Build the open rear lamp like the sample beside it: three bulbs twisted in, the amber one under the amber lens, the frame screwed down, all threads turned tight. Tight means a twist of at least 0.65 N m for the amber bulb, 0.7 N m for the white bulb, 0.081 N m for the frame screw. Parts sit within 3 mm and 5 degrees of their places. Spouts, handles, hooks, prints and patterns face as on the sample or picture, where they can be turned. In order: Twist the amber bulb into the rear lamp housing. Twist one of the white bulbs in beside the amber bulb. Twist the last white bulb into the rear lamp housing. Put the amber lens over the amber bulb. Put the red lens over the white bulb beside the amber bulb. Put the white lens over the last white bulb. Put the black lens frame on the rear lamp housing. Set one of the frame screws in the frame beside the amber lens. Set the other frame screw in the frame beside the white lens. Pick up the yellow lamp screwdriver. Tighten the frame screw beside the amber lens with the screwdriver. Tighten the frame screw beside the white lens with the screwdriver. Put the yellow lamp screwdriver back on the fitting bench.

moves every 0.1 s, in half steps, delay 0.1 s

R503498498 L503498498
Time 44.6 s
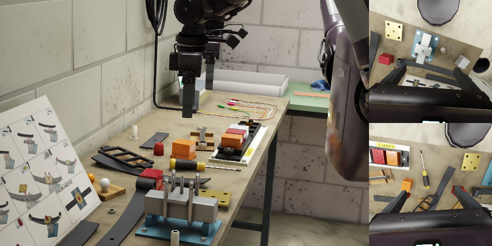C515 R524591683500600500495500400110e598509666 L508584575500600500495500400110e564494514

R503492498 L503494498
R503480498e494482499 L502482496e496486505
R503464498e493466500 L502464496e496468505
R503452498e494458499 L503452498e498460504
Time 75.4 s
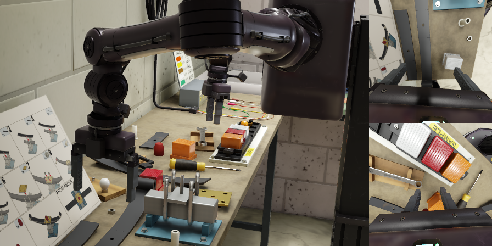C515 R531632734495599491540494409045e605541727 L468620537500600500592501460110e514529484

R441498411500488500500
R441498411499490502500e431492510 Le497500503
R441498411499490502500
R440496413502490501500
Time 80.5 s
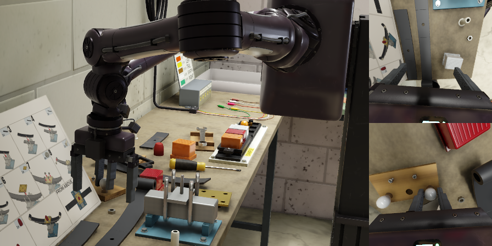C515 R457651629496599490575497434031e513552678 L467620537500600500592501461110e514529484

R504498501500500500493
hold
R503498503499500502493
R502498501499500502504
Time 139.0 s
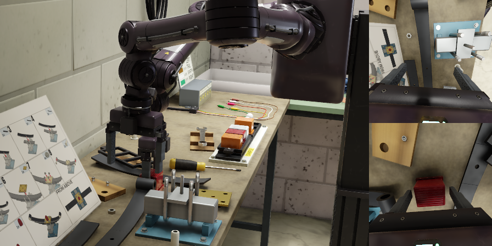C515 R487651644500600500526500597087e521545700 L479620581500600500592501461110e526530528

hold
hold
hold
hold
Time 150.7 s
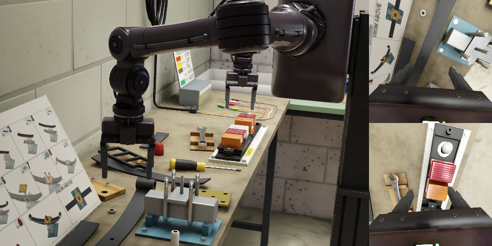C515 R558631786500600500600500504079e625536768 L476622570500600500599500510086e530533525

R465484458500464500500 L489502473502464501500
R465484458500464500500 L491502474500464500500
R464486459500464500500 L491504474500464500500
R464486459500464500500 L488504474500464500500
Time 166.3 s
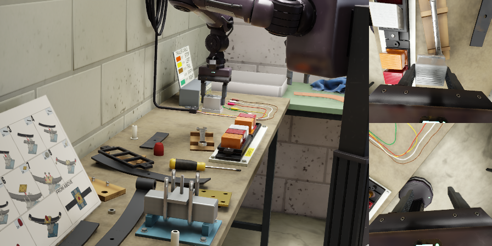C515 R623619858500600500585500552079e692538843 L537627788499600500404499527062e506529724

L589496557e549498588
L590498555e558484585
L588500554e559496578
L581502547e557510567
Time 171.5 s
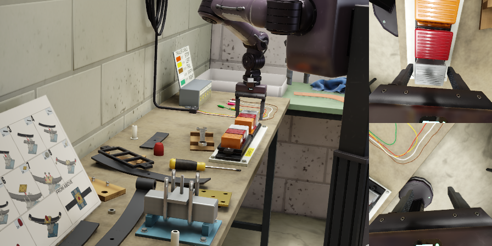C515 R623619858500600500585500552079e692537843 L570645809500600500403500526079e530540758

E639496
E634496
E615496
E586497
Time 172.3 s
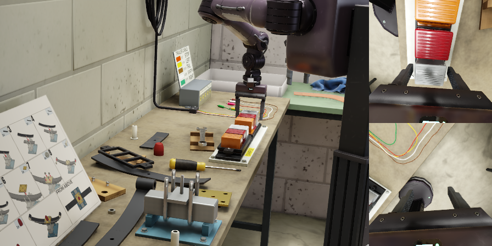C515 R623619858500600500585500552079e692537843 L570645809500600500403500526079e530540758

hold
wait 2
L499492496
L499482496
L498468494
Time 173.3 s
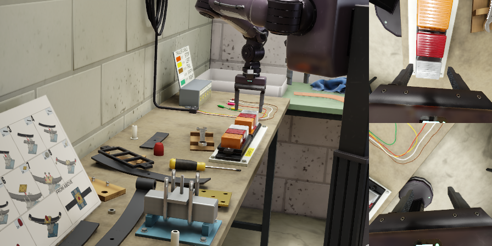C515 R623619859500600500585500552079e692537843 L568637807500600501403500524079e526536755

L434482431500484500500e447482437
L430490426500482500500e448486430
L429494424500482500500e449492421
L431500423497482499500e455496419
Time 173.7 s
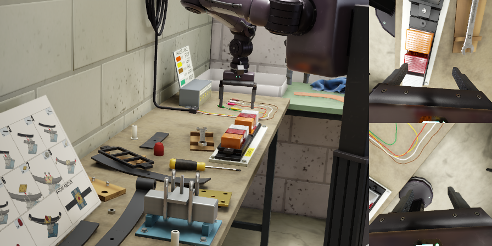C515 R622619858500600500585500552079e692537843 L555632793500600501401500512103e513531740

L429500424498480501500e459496413
L427500425500482500500e466496408
L429500424500482500500e474496407
L429498424500482500500e480498405
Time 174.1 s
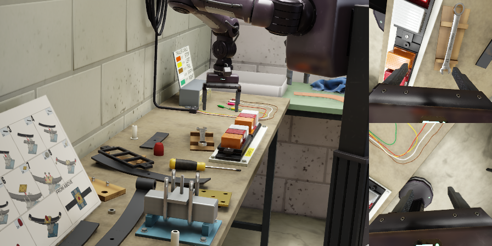C515 R623619859500600500585500552079e692537843 L539632777500600500400500498103e504530720

L429498424500482500500e487502402
L429500424498482501500e494502408
L427500425498482501500e501506410
L427500425500480500500e508506407
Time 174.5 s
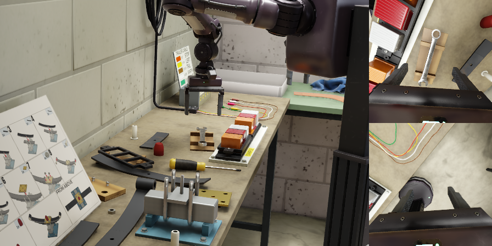C515 R623619858500600500585500552079e692538843 L523632761500600500401500484103e501530697

L429500424500480500500e513510410
L429498424500482500500e518510416
L427500425498482501500e520510428
L429500424498482501500e523514436
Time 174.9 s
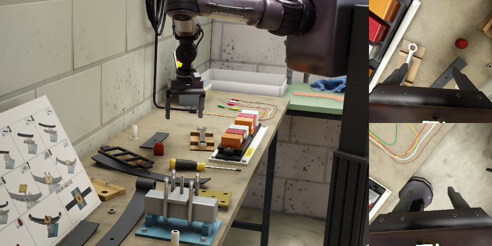C515 R622619858500600500585500552079e692537843 L506632744501600501405501470103e504532676

L430498426501482502500e525514442
L430498426501480502500
L429500424498480501500
L430500426498482501500
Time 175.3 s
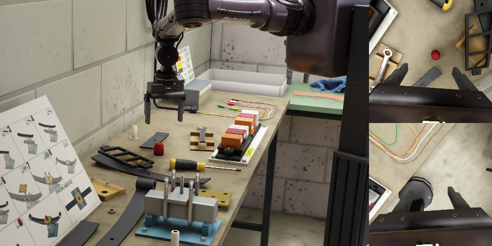C515 R622619858500600500585500552079e692537843 L490632728500600501410500456103e510536662

L430502428500482500500
L433510429500482500500
L437520434499482503500
L447530445499484503500
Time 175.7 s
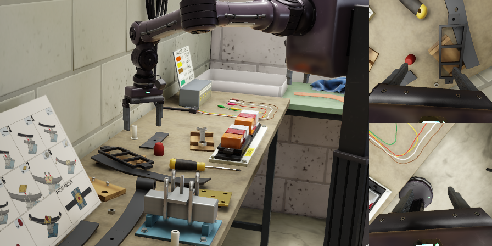C515 R622619858500600500585500552079e692538843 L475633712501600500417501444103e514539655

L460536455500486500500
L474530469500490500500
L485520482499494503500
L495508493
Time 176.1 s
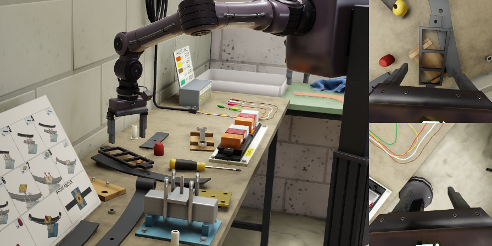C515 R622619858500600500585500552079e692538843 L465641702501600500424501436103e514539656

hold
hold
hold
L503498501
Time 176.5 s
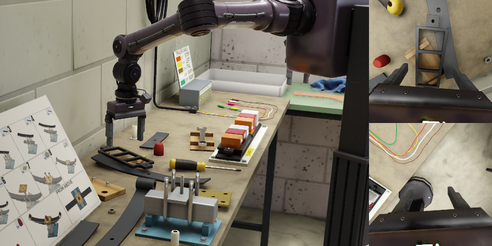C515 R622619858500600500585500552079e692538843 L464642701500600500424500435103e514540656

L503498503
L503498503
hold
hold
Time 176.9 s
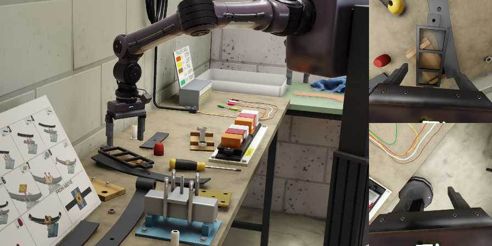C515 R622619858500600500585500552079e692538843 L464642701500600500424500435103e513540656

hold
L504508499
L504520499
L504532499500498500500
L502540499
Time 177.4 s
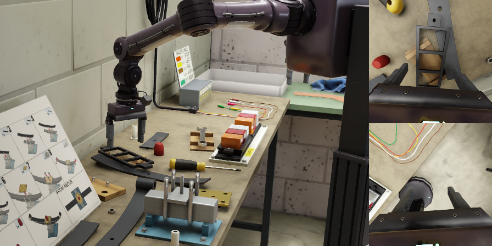C515 R622619858500600500585500552079e692538843 L464644701500600500424500435103e513540657

L502538499e490514519
L502528499e492516514
L504516499
L504508500
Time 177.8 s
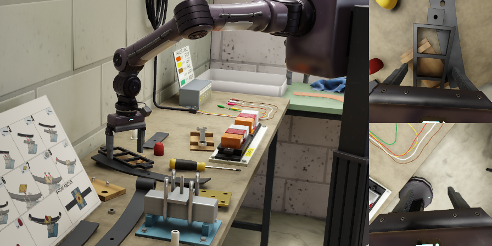C515 R622619858501600500585500552079e692538843 L464652701500600500425500434103e511542660

L502504499
hold
hold
L502498499500500500496
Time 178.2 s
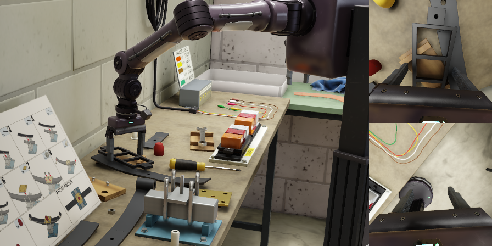C515 R622619858500600500585500552079e692538843 L464654701500600500425500434103e511542660

hold
hold
L502498499502500499496
hold
L502498499500500500496
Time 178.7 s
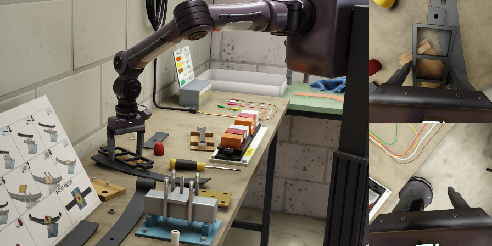C515 R622619858500600500585500552079e692538843 L464654701500600500425500434095e511542660

hold
L502498499500500500496
hold
L502498499500500500496
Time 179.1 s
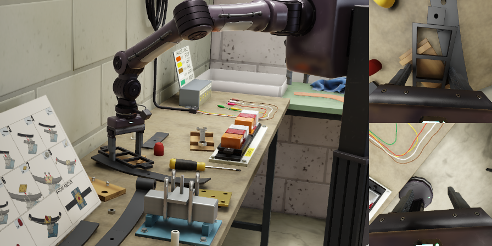C515 R622619858500600500585500552079e692538843 L464654701500600500425500434087e511543660

hold
L502498499500500500496
hold
L502498499500500500496
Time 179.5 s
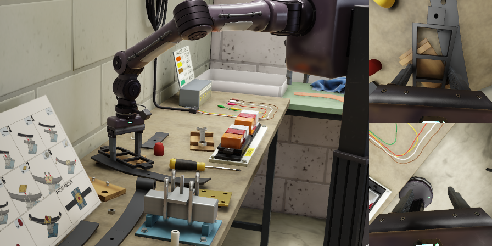C515 R622619858500600500585500552079e692538843 L464654701501600500425501434081e511543661

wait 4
L504490499
L504480499
L504464500501502502500
L508446505
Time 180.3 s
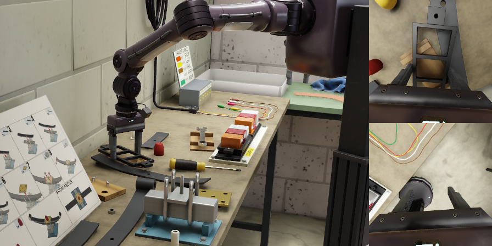C515 R622619858500600500585500552079e692538843 L464652701501600500425501434080e511542660

L515430512500506500500
L522424519499510498500
L538436533499512498500
L553454544498516501500
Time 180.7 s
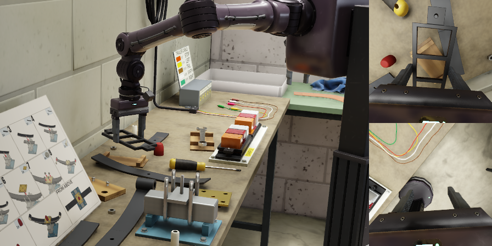C515 R622619858500600500585500552079e692538843 L466640703500600501422500437080e515541654

L566474557500518500500
L574490566500520500500
L578498571500520500500
L580500571500520500500
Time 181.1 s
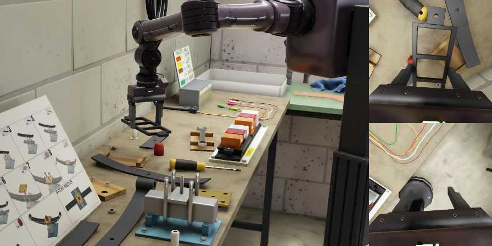C515 R622619858500600500585500552079e692538843 L478632714500600500415500447080e514540655

L580498571502522499500e475490541
L579498569502522499500e472488551
Re496504501 L579498569499520498500e467492561
L579498569499520498500e468494569
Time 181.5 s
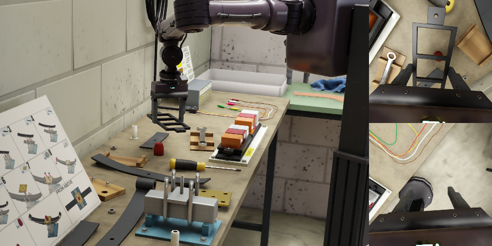C515 R622619858500600500585500552079e692537843 L498632732500600500407500463080e509538663

L580498571500520500500e470492580
L580498571502522499500e475494586
L579498569502522499500e479494593
L579498569500520500500
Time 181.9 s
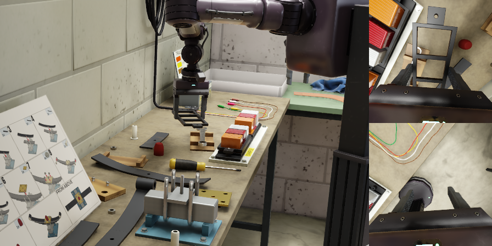C515 R622619858500600500585500552079e692538843 L515632748500600500402500479080e503537680

L579498569500520500500
L579498569502520499500
L577498569502520499500e508486608
L577498569500522500500e521480618
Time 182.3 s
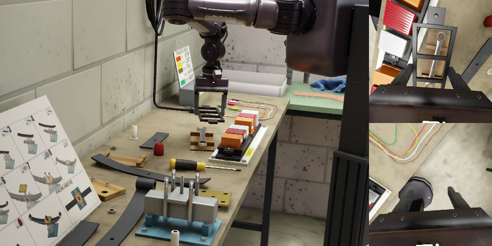C515 R623619858500600500585500552079e692537843 L532632764500600500400500494080e501537703

L577496569500522500500e529490613
L578498567502520499500e536498604
L578500567502520499500
L575502564502520499500
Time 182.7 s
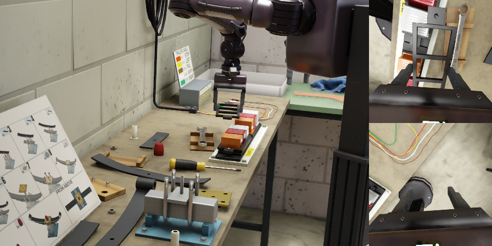C515 R623619859500600500585500552079e692538843 L550632780500600500401500511080e507534728

L566506557500518500500
L554508548500514500500
L537510531502510499500
L521508516502506499500
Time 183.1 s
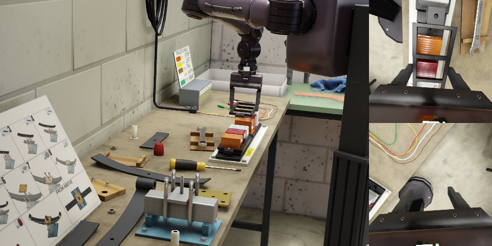C515 R623619859500600500585500552079e692538843 L565633793500600499403500524080e517537745

L508504504
hold
hold
hold
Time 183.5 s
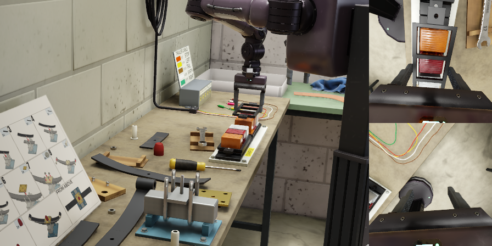C515 R623619858500600500585500552079e692538843 L567635796500600500404500526080e519538748

hold
hold
L499500496
L498500494
hold
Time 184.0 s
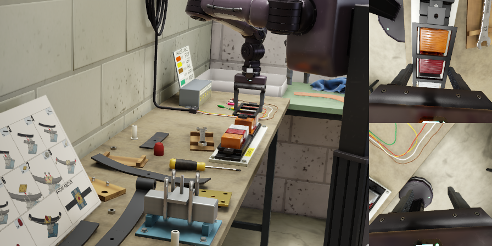C515 R623619859500600500585500552079e692538843 L567635796500600500404500526080e519538748

L499498496
hold
hold
L499502496499500496500
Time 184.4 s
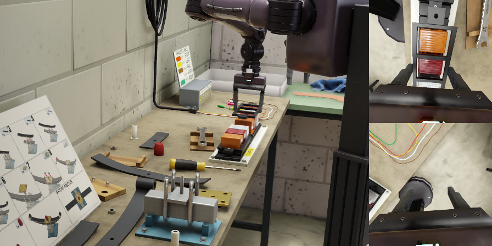C515 R623619858500600500585500552079e692538843 L567635795500600500404500526080e518538747

L499506496497500493500
L497510497498498490500
L497510499499498492500
L499508498
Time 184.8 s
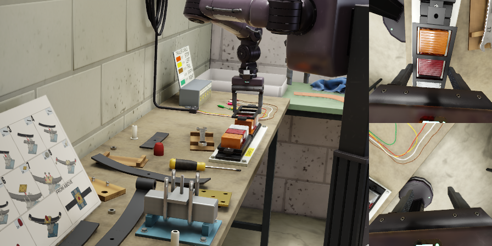C515 R623619858500600500585500552079e692538843 L566637795506600498403506525080e517540746

L503506497499500498500e504496505
L505504496500500500500e505496507
L504502494501500504500
L501502497503500507500
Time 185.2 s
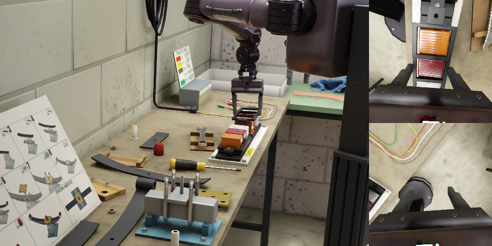C515 R623619858500600500585500552079e692538843 L567638795506600498404507525080e517540746

L499504498503500509500
L499504498503500507500
L499504496
L499502496501500502500
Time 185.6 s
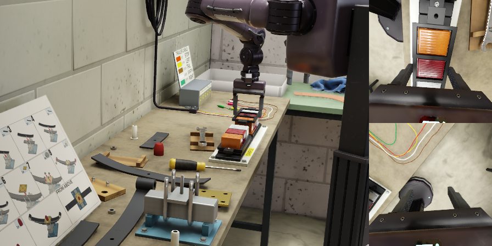C515 R623619859500600500585500552079e692538843 L567639795501600500403501526080e519540748

hold
hold
L501506497
L501516497
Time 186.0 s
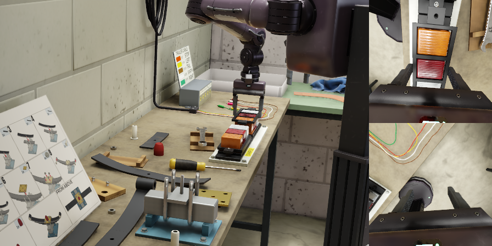C515 R623619858500600500585500552079e692538843 L567640795500600500403500526080e519540748

L499526496
L499530496
L501526497
L501520497
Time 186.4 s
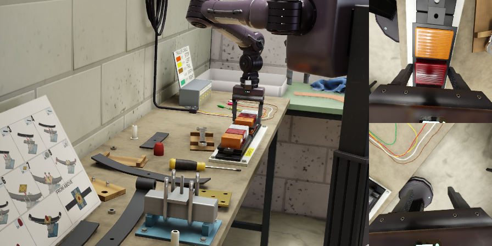C515 R623619858500600500585500552079e692538843 L567646795500600500403500526080e520543748

L500514496
L501506497
L501502497
hold
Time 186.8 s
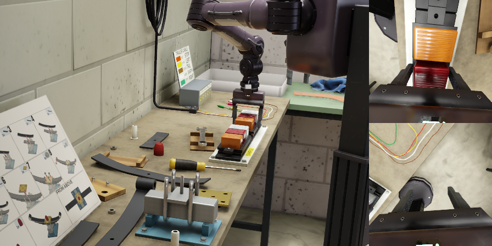C515 R623619858500600500585500552079e692538843 L567649795500600500403500526080e520546749

hold
L499498498500500500518
hold
hold
hold
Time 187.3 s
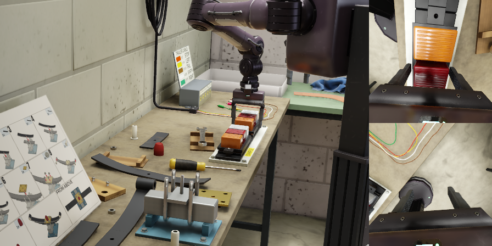C515 R623619858500600500585500552079e692538843 L567649795500600500403500526095e520546749

hold
hold
L500490496
L500476496
L499458496
